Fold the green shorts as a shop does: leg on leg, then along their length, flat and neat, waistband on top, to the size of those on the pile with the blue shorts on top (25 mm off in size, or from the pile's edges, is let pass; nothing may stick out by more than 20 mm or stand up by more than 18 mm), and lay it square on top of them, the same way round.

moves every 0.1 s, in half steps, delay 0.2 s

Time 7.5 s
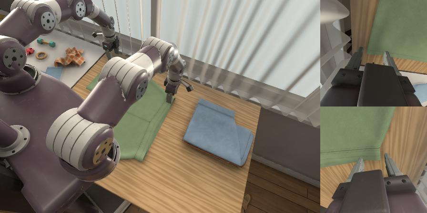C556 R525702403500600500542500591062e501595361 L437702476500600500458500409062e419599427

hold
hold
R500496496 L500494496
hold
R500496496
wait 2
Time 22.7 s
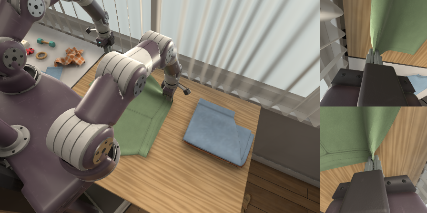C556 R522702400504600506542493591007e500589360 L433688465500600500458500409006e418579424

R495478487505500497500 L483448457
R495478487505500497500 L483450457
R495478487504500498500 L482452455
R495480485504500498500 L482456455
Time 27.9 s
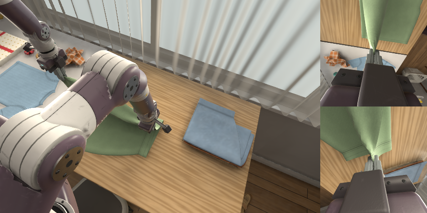C556 R500688349510598518541479589007e480569313 L401659391500600499458499409006e390540361

R509498513 L509498513 B491499500
R511498517 L511498517 B489499500
R514498520 L513498518 B487498500
R514498520 L515498521 B486498501
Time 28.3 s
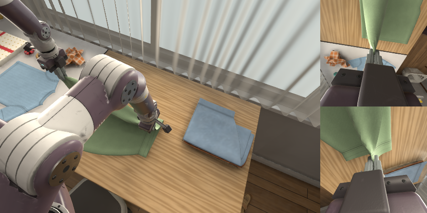C556 R500688349510598518541479589007e479570311 L401659391500600499458499409006e390541360

R518498522 L515498521 B486498501
R517498525 L517496525 B485498500
R517498525 L517498525 B484498500
R517498525 L517498525 B484498500
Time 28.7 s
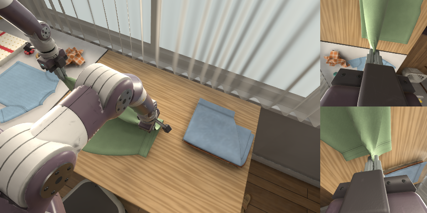C556 R500688350510598518541479589007e476573307 L401659391500600499458499409006e388543357

R517496525 L517498525 B484498500
R516498523 L516498523 B484498501
R516498523 L516496523 B485498501
R515498521 L515496521 B486498500
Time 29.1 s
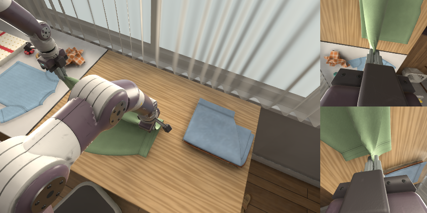C556 R500688350510598518541480589007e474576303 L401659392500600499458499409006e386545354

R514498520 L514498520 B487498500
R513500516 L511498517 B489498500
R510498515 L510498515 B490498500
R508498512 L508498512 B492499500
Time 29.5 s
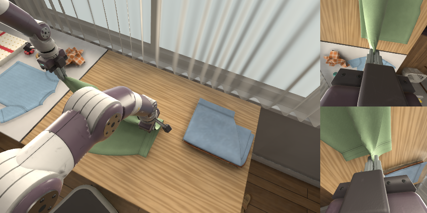C556 R500688350510598518540480589007e471580299 L401659391500600499458499409006e384548350

R506498508 L506498508 B494499500
R505498506 L504498504 B496500500
L504498503
hold
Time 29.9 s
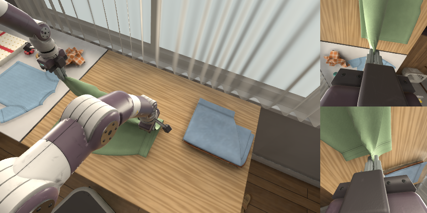C556 R500688350510598518540479589007e470583296 L401659391500600499458499409006e383550349

hold
hold
hold
hold
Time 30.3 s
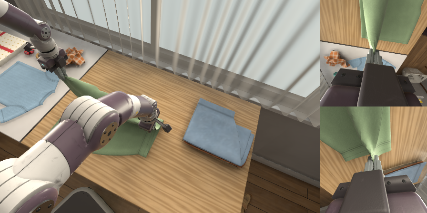C556 R500688350510598518540479589007e470583296 L401659392500600499458499409006e383550349

hold
hold
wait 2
R500498496502500499500 L498500492502500499500
R499500494504502498500 L496502488504500500500
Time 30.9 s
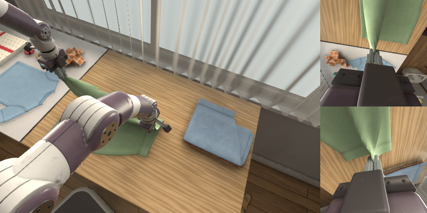C556 R500688350510598518540479589007e470583296 L401659392500600499458499409006e383550349

R497502495505502497500 L495502485506500499500
R497500495505500497500 L493504481505500497500
R498502492505500497500 L492506479507500496500
R498504492504500496500 L491508478508500498500
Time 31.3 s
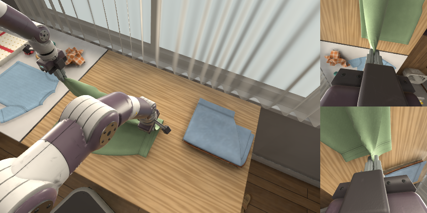C556 R500688350511597520541477588007e469582296 L400660390501600502458502409006e383549347

R498504492506500495500 L490510476508500498500
R497504490507500496500 L488512472507500496500
R497506490509500495500 L488512472509500495500
R497506490509500495500 L487514471512500496500
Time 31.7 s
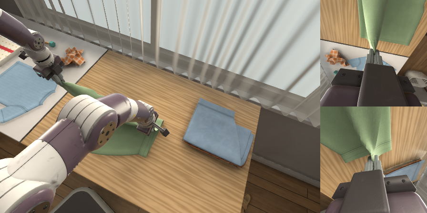C556 R500689348514596524540472587007e469581295 L399662386503600507458508410005e382547345

R495506489511500495500 L486516469512500496500
R496508488511500495500 L486516469512500496500
R497508490511500495500 L486520469512500496500
R496508488511500495500 L486522469511500495500e499512498
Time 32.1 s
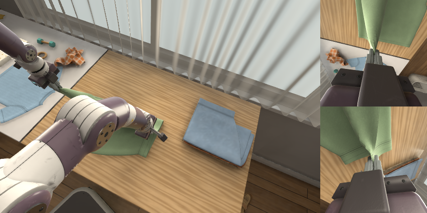C556 R499691347517594530539465585007e469581295 L396666380506599515459516410005e381546343

R496508488511500495500 L486524467513500495500e499516503
R495510487511500495500 L486526467513500495500e502520504
R496510488513500494500 L485528465513500495500e504526507
R496510488512500492500 L485530465513500495500
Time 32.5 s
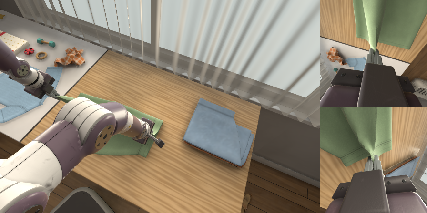C556 R498693345521590537537457582006e469581294 L393671374510597524459526412004e380548342

R495510487510500493500 L486530469513500495500
R494512487513500494500 L486532469513500495490
R495510489513500494500 L486534469515500495500
R495512487511500495500 L487534471515500495500
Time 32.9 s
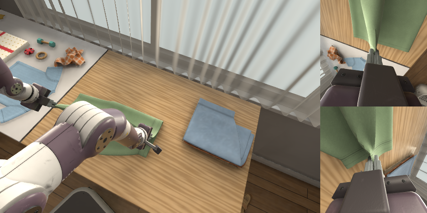C556 R497696343526586544535449579006e468583293 L390678367513594533460535415004e381555344

R496512488511500495500 L488534472513500495500
R496512488512500492500 L489534474513500495500
R497510490512500492500 L489534474513500495500
R496510488511500495500 L490534476512500496500
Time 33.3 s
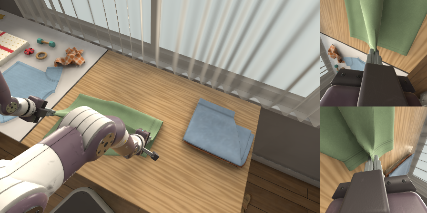C556 R496699340529581551533441574006e468587292 L388686362516589542462545419004e381566346

R496510488509500495500 L492532479512500496500
R496510488509500495500 L492532479512500496500
R497508490509500495500 L493530481512500496500
R498508492509500495500 L494528483510500497500
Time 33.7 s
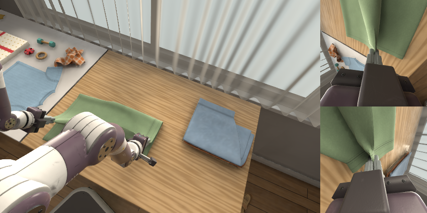C556 R496702339533575557530435570006e468591291 L386694357519585550463553424004e382579347

R496508493506500495500 L495528485507500496500
R496506493506500495500 L494524487507500496500
R497506495507502496500 L495522489508500498500
R499506494505502497500 L495518491506500499500
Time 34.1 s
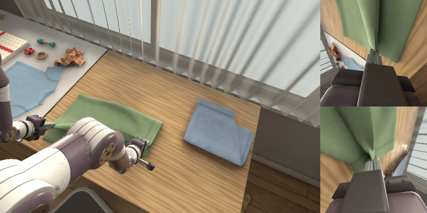C556 R495704337535571561527430566006e468595291 L384700354521580555465559427003e382591346

R499504494504500498500 L497516490505500497500
R499504494504500498500 L498512492
L497506495504500498500
hold
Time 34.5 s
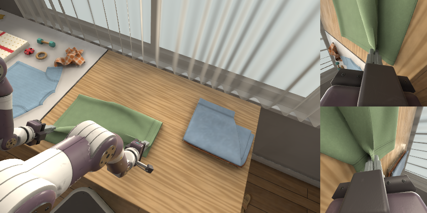C556 R495705336537568563526427563006e467598290 L384705352523577559466563430003e381599345

hold
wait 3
L500500500
hold
hold
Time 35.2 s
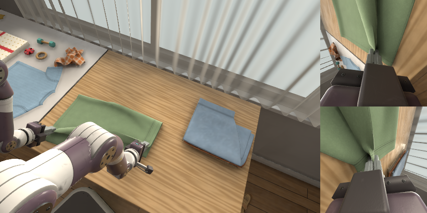C556 R495706336538567564526426562006e467599290 L383706352523576560466564431003e380600344

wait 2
L497498495
L496498493
L495498491
R499498498500500500510 L495498491500500500515
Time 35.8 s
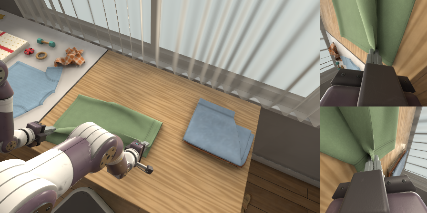C556 R495706336538567564526426562006e467599290 L383706352523576560466564431003e380601344

R501494502 L498496496500500500510
R502492504500500500510 L502492504500500500509
R503490505 L504490507
R502492504500500500509 L505492509500500500510
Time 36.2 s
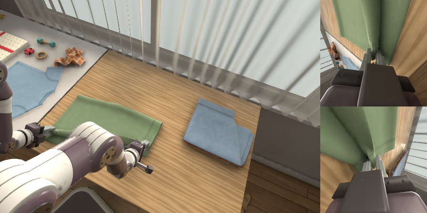C556 R495706336538567564526426562016e467599290 L383706351523577560466564431014e380601344

R503490505 L504492507
R503492505500500500510 L503490505500500500511
R503490505 L504490507
R502492504 L504492507
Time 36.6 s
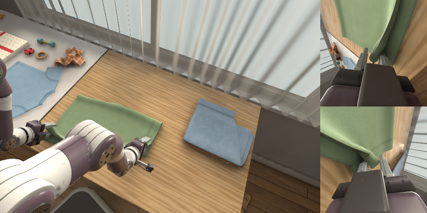C556 R495704338538567564526426562035e467597291 L383705353523577560466564431035e380598345

R500494500498500501500 L500494500498500501500
R496496493496498502500 L496496493495500503500
R493496486495498503500 L496498488491500505500
R494496483492500506500 L495498485487500506500
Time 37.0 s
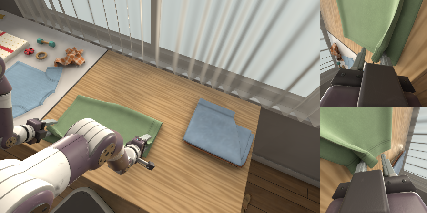C556 R496702339537567564526427563045e467596291 L384703354523577559466563431046e381596345

R493496481490500507500 L494496483485500505500
R491496478487500506500 L493496481483500506500
R490492476487500506500 L489494479481500507500
R489492474486500507500 L488492477479500508500
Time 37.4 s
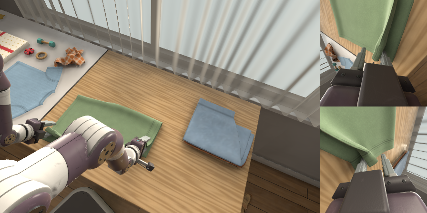C556 R494702336534572560528431567045e468593290 L383703351520583552464556425046e381592346

R488490472484500508500 L489492474479500506500
R488488472485500510500 L490492476479500506500
R488488472485500510500 L487490475478500509500
R488488472484500508500 L489488474478500509500
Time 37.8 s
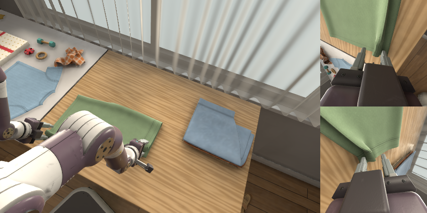C556 R492700330530580552532440574045e468586290 L381701346515591540461542418046e381586348

R488486472484500508500 L489488474478500509500
R488486472487500509500 L490490476479500508500
R489488474487500509500 L491488478481500507500
R491488478487500506500 L491488478481500507500
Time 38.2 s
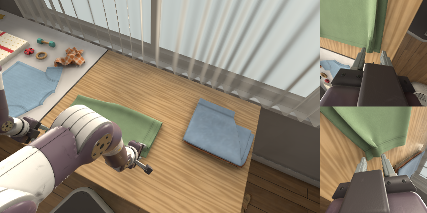C556 R489698325525587542535451580045e468580289 L378699341509597524459526413046e381579348

R492488479487500506500 L490490480483500506500
R491490482489500505500 L492492484487500505500
R492492484493500504500 L494492487490500503500
R496494488495500503500 L495494491492500502500
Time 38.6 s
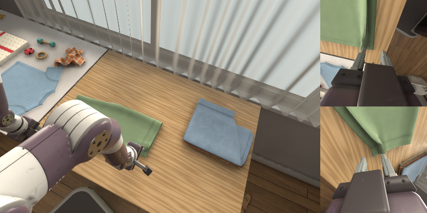C556 R487696320520592534538461584045e468575288 L376697337504599511458511410046e381574349

R499496494 L498496492
L500498496498500501500
R499498498
hold
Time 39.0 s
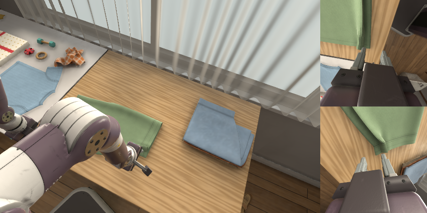C556 R486695318518594530539465585045e468573288 L375696335502600505458506410046e380572349

R501498502498500501489 L500498500500500500488
R508496516494500505500 L505494513
R514496531490500507488 L512492528501500502486
R514496531489500505500 L514492527
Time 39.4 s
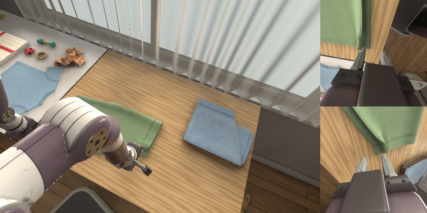C556 R486695318517594529539466586034e468573288 L375696335502600505458505410037e380572349

R510496524491500505500 L511494521
R508496521493500504500 L508496516
R509496518495500503489 L507496514497500499489
R514498515493500504500 L507496519
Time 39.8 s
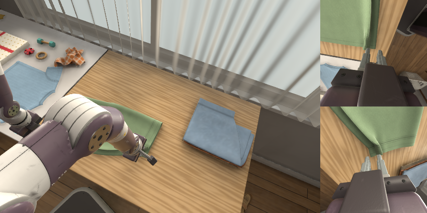C556 R489694324513597522540474588022e469574290 L378695341501600505458505410023e381569349

R513500521492500506500 L509498522
R509500527492500506495 L512500523500500500495
R512502532488500508500 L514500529498500501500
R517504538487500509500 L515502535
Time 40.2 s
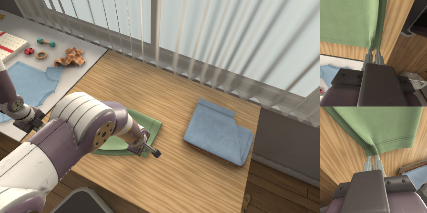C556 R491694328511598517541480589011e470576293 L379694344501600504458504409012e381568350

R521508541485500510500 L516506537496500502500
R519510538484500508500 L516508537
R514514529487500506500e506556517 L513510529498500501500
R510516520493500504500e506546513 L506514517498498501500e504508507
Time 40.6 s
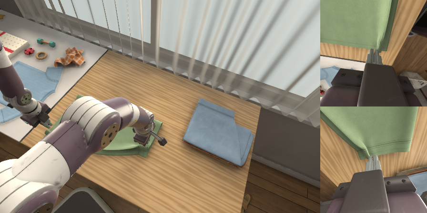C556 R495695337503600507542493591003e471584296 L383696352500600502458502409003e383569351

R504520504 L504520507
R500524496 L499524498
R496522493 L496522493
R495522489 L495522489
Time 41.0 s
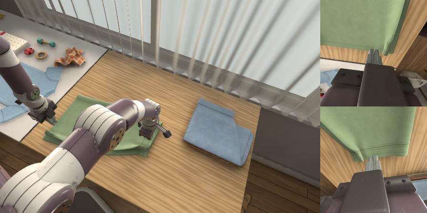C556 R497699342499600499542501591003e472595298 L385699357499600500458500409003e384572353

R494512487 L495516485
R494506483 L495506485
R492502479 L493502481
R491500478 L491500478
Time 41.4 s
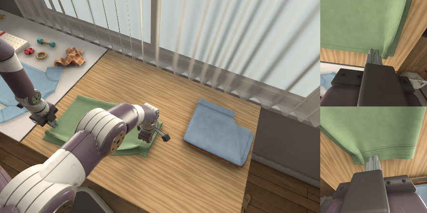C556 R497704340500600500542500591003e472597298 L384704356500600500458500409003e384577354

R490498476 L490500476
R489500474 L490502476
R489502474 L490502476
R489504474 L490504476
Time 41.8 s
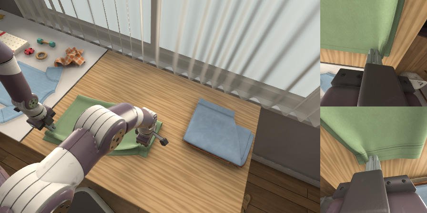C556 R495704336500600500542500591003e472593298 L382705351500600500458500409003e383578354

R489504474 L489504479
R491502478 L489504479
R490504480 L492502479
R492504484 L494502483
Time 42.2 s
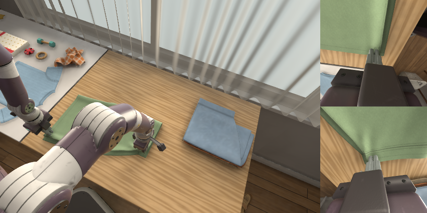C556 R492705331500600501542499591003e472590298 L380706347500600500458500409003e383580353

R495504485 L496504488
R495504487 L497504490
hold
L498498496
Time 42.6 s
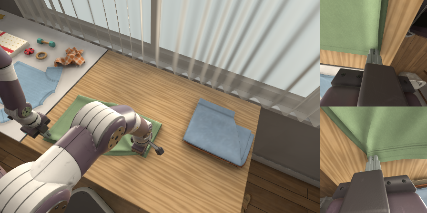C556 R491706328500600500542500591003e472589297 L379707344500600500458500409003e382581353

hold
hold
hold
R499502498 L499500498
R499504498 L499504498
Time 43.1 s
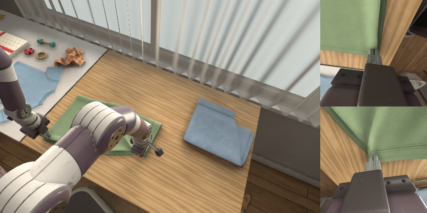C556 R490707327500600500542500591003e472589297 L379707343500600500458500409003e382581353

R499504498 L499504498
R501504497 L501504497
R501504497
R499502498 L499502498
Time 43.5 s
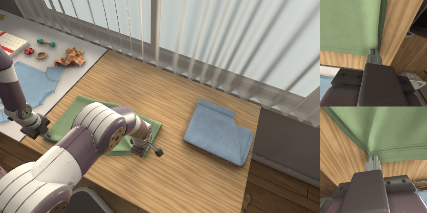C556 R490708327500600500542500591003e472590297 L378708343500600500458500409003e382582353

R499502498 L499504498
L499504498
R499502498 L501504497
L501504497500500500497
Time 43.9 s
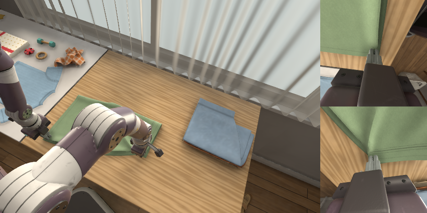C556 R490708327500600500542500591003e472591297 L378709343500600500458500409003e382583353

R499504498 L499504498
hold
L499502498500500500506
hold
